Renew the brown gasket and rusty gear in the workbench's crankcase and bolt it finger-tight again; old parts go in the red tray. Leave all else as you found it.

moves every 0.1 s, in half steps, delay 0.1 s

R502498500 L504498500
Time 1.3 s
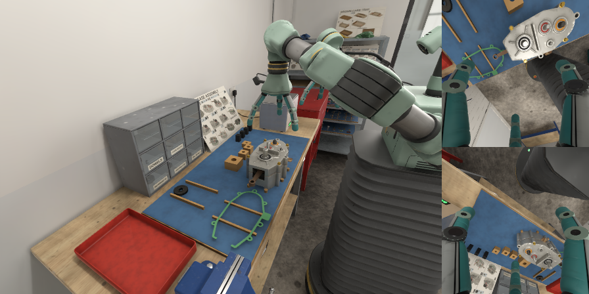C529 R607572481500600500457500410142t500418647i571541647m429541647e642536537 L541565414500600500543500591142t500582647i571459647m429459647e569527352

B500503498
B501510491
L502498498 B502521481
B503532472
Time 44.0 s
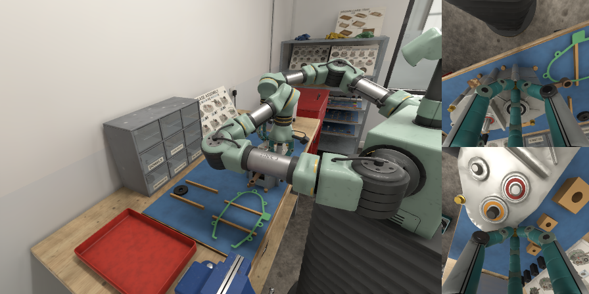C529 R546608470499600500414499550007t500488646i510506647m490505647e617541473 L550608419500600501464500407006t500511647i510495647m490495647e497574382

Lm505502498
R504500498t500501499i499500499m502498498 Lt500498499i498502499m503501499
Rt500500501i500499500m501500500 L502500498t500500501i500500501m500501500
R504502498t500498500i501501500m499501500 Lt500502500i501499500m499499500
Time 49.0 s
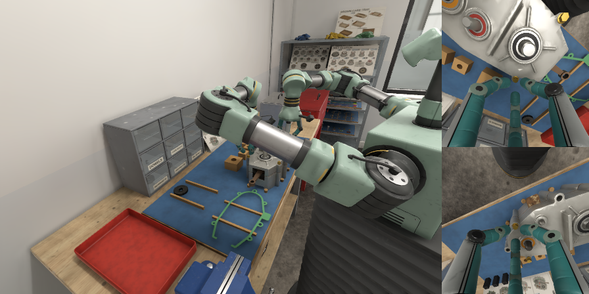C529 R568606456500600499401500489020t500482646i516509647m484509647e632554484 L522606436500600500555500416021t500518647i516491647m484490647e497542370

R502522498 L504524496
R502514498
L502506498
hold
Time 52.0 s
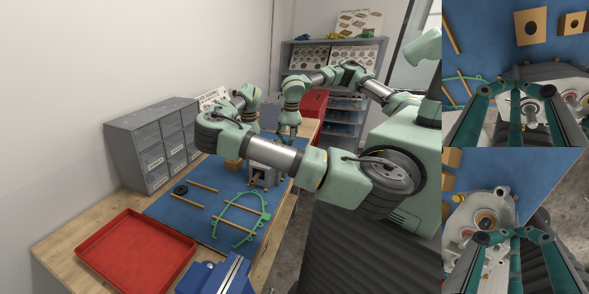C529 R568609456500600499597500475005t500489645i509505646m490505646e633543482 L523609435500600500494500600006t500511647i509495646m491495647e493556371

R502500500502350500500i496496498 L500498498500358500500
R502500500502348500500 L502500498500358500500
R502500500500348502500 L502500498500358500500
R502500500500348502500 L502500500498358500500e501538514
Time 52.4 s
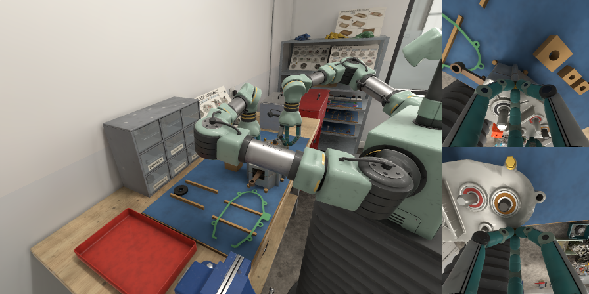C529 R568609456500600500586500550005t500489646i508504646m491505646e633541481 L522609435500600501428500570006t500510647i509495646m490494647e493559372

R502500500500350500500 L502498500498358500500
R502500500500350500500 L502500500498358500500
R502502498500350500500 L500500498500358500500
R502502498500348500500 L500500498500356500500
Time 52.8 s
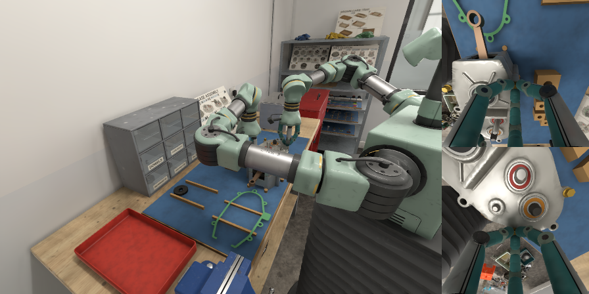C529 R568609456500600500515500599005t500488646i509504646m492505646e633539480 L523609435500600500400500493006t500510647i509494647m491494647e493565373

R502502498500348500500 L502498498500356500500
R502500498500348500500i496498498m503499499 L502500500500356500500
R502502498500358500500 L502500500500366500500
R504502498500398500500 L502500500500406500500
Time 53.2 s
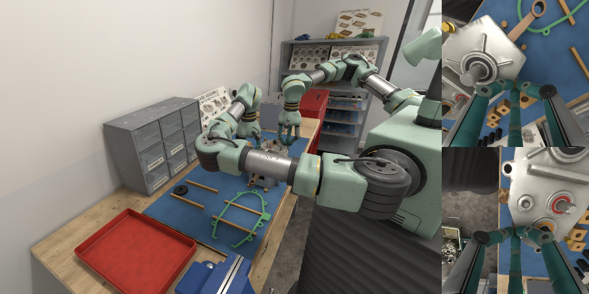C529 R568609456500600499432500574005t500488646i509504647m492505646e633537479 L523609435500600501439501421006t500510646i510494647m491494647e493571375

R504502500 L502498500498450500500
R504502500500484500500 Lm504507497
hold
hold
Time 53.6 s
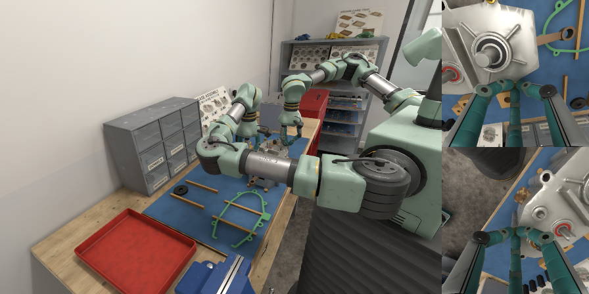C529 R568609456500600499407500537005t500489646i509505647m492505646e633537479 L523609435500600500477500403006t500510647i510494647m491495647e494573376

R504502500500508500500t500502499i496497498m502498499 L500500498502508502500t500496499i495501498m504504498
R504502500500524500500t500501500i499499500m501499500 L500500498502524502500t500499499i498500499m501501499
R504502500500564498500t500499500i501500500m499500500 L500500498500564500500t500501500i501500500m500499500
R502502500500606498500t500498500i502501500m498501500 L502500500500606500500t500502500i502499500m498499500
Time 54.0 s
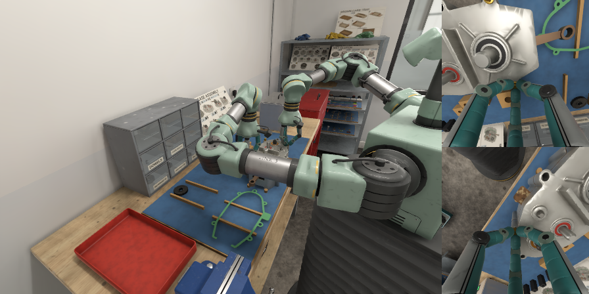C529 R568609456499600499409500540005t500489646i510505647m492505646e634537479 L522609435500600501473501404006t500510647i510494647m491495647e493573375

R502502498500638498500t500496500i502502500m497502500 L502500500500636500500t500503500i503499500m497498500
R502500498500650500500t500495500i503503499m496502500 L502498498500648500500t500504500i504499500m496498500
R502498498500652500500t500494500i505504499m494503500 L502498498500650500500t500506500i506498500m495497500
R502498498500650500500 L502496498500650500500t500505500
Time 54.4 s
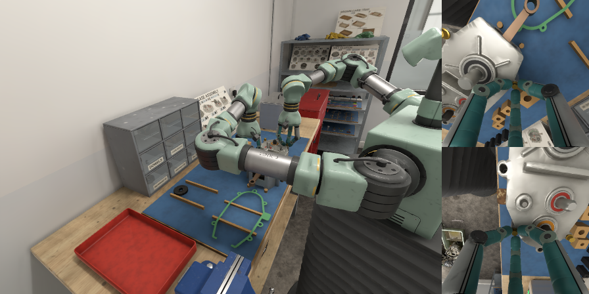C529 R568610456500600500456500590012t500484646i513506647m489507646e633538480 L522610436500600500418500443013t500514647i513492647m488493647e493568374

R502496498500650500500t500499500i502502500 L502496498500650500500i505498500
R502498498500650500500m498501501 L502496498502650500500i504498500
R502498498500650500500t500501501 L502498498502650500500i500499500
R502498496500650500500 L502498498502650500500i498501500
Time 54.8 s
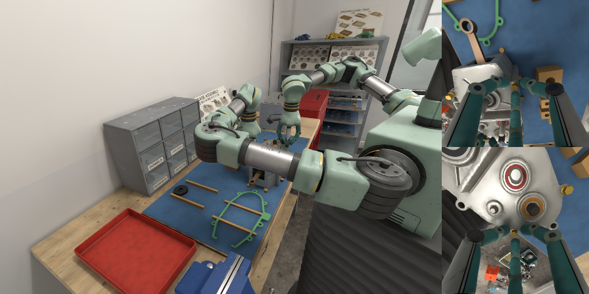C529 R568609456500600500542500591021t500481646i516509646m485509646e633540481 L522610435500600500404500528022t500519647i518490647m484491647e493561373

R502498498500650500500 L502496498500650500500
R502498498500650500500 L502496498500650500500
R502498498500652500500 L504496498500650500500
R502498498500650500500 L504498498500650500500
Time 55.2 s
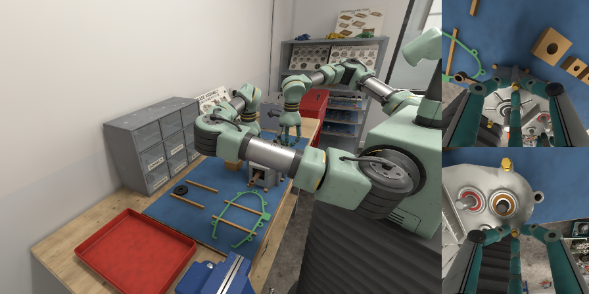C529 R568610456500600500597500525021t500482647i516509646m484509647e633542481 L522609435500600500461500592021t500519647i516491647m484491647e493556371

R504498498500650498500 L502498498500650500500
R502498498498650500500 L502498498502650500500
R502498498500652500500 L502496498502650500500
R502498498500652500500 L502496498502650500500
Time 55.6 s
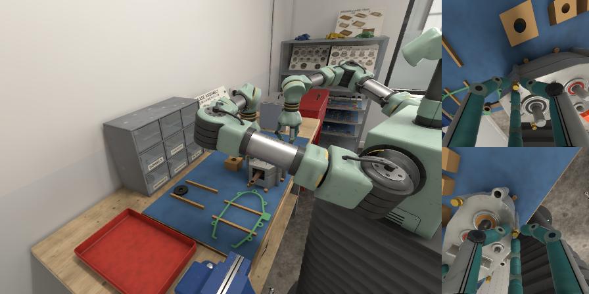C529 R568610456500600499573500432021t500482647i516509646m484509647e633546483 L522610435500600500556500583021t500519647i516491646m484491647e494550371

R502498498500650498500 L502498498500650500500
R502498498498650500500 L502498498500652500500
R502498500500650500500 L502498498500652500500
R502498500500650500500 L502496498500650500500
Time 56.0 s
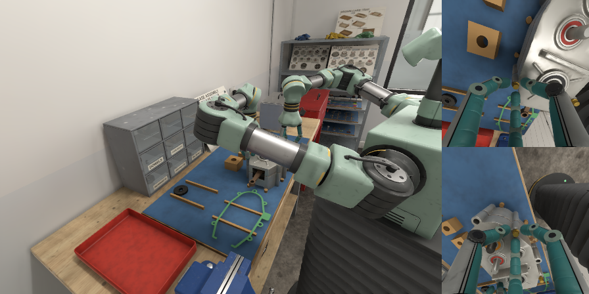C529 R568610456500600500505500400021t500482647i516509646m484509647e633549483 L523610435500600500598500519021t500519647i516491646m484491647e495547370

R502498498500650498500 L502498498500650500500
R502496498500650500500 L502498498500650500500
R502498498500650500500 L502498500500650500500
R502498498500642500500 L502498500500642500500
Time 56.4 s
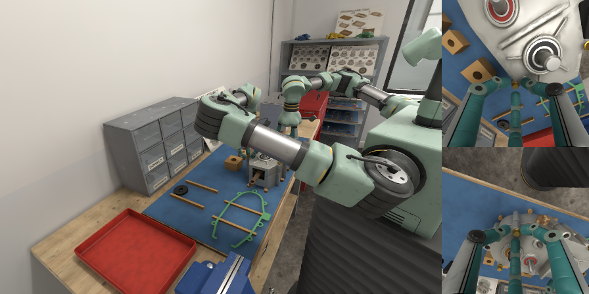C529 R568610456500600500425500434021t500482647i516509646m484509647e632553484 L522610435500600500577500436021t500519647i516491646m484491647e496544370

R502498498498602500500 L502496500500602500500
hold
R502498498500516500500
R502498498
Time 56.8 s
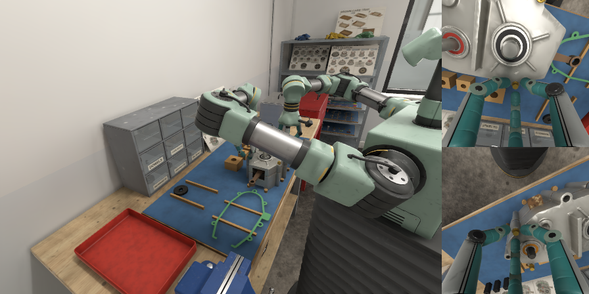C529 R568609456500600499400500493021t500482647i516509646m484509647e632557485 L522609435500600500521500402021t500519647i516491646m484491647e497542370

hold
Rt500505500i497498501m504498500 Lt500496500i496502500m504502500
Rt500506500i496498501m505497500 Lt500495500
Rt500506500i496498500 L502498498t500495500i496502500m505502500
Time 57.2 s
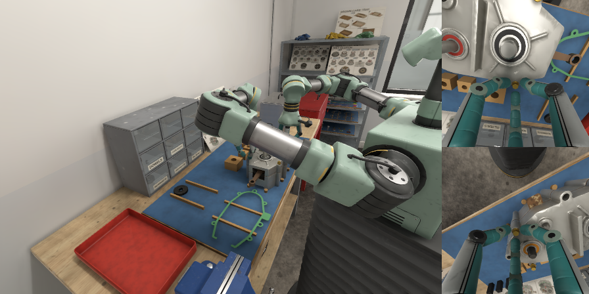C529 R568609456500600500400500494018t500484647i515509647m485509647e632557485 L522609435500600500521500402018t500517647i515492647m485492647e497542370

Rt500506499i494497499m505497499 Lt500495500i496502500m505503500
Rt500506500i494497500m505497500 Lt500495500i496502500m505503500
Rt500501500i499499500m505497500 Lt500499500i495503500m505503500
Rt500503498i497498498m502499499 Lt500498499i498501499m502501499
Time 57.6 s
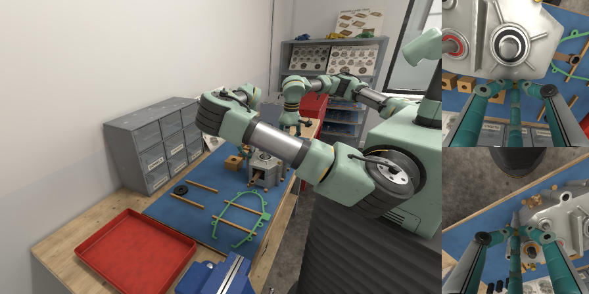C529 R568609456500600500400500494008t500489648i511507648m490506647e632557485 L522609435500600500521500402009t500512647i511493647m490494647e497542370

Rt500506496i493495495m506497496 Lt500495497i494504496m506504496
R502500498500492500500t500505497i494496496m504498496 L502500498500492500500t500494497
R502498498500452500500m503498498 L502498498502452500500
R502498498500406500500 L502498498502404500500m505503497e494520504
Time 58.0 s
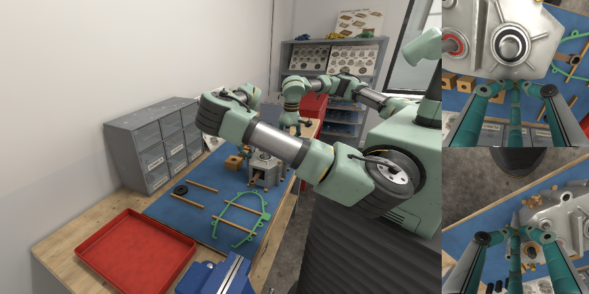C529 R568610456500600500400500492007t500489647i511507647m491505646e632557485 L522610435500600500523500403007t500512647i511494647m491495647e497542370

R502498498500372500500 L502496498500368500500
R502498498500358502500 L502498498500354500500
R502498500500356502500m506499498 L502498498500352500500
R502498500500354502500t500504498i496495498m507499497 L502498498500350500500
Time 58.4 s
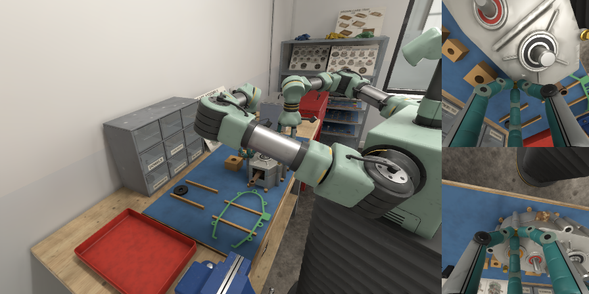C529 R568610456500600499431499428006t500490646i510507646m490504646e632553484 L522610435500600500583500444007t500512647i511495647m491494647e496545370

R502496498502354500500 L502496500500350500500
R502498498502354500500 L502496498500350500500
R502498498500354500500 L502496500500350500500i494501498m503505498
R502498498500354500500 L502496498500350500500
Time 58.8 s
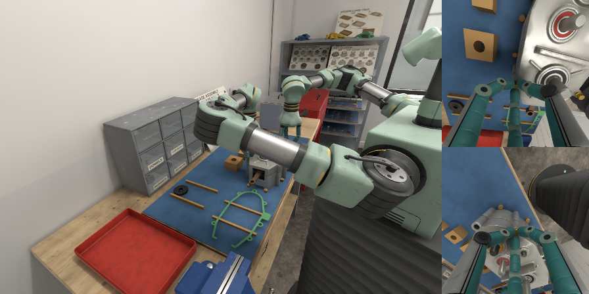C529 R568610456500600500510500400006t500490646i510507647m490505647e633549483 L522609435500600500596500528006t500512647i510496646m492494646e495548370

R502498498500354502500 L502498498500350500500
R504498498500354502500 L502498498500352500500
R504498500500354502500 L502498498500352500500i496500498m505505497
R504498500500354500500 L502498498500350500500e497530510
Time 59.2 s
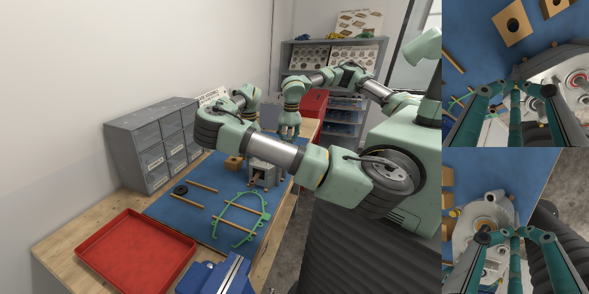C529 R568610456500600499582500443006t500490646i510506647m490505647e633545482 L522609435500600501539499592006t500512647i509495646m491495647e494551370

R502498500500354500500 L502498500498350500500
R502498500500356500500 L502498500498350500500
R502498500500356502500i497496498m508500497 L502498500498350500500i498501499
R502498500500354502500 L502498500500350502500
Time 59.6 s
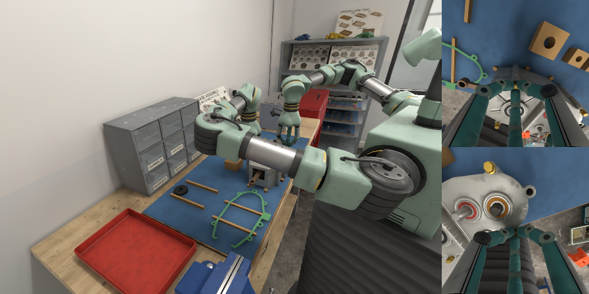C529 R568610456500600499597500524006t500489646i510506646m490505647e633542481 L523609435500600500454500589006t500512647i509494646m490495647e493556371

R502498500500354502500 L502498498500350502500
R502498500502354502500 L502498498500352500500
R502498500502354502500m507498496 L502498498500352500500e499536510
R502498500502354502500 L500498498500352500500
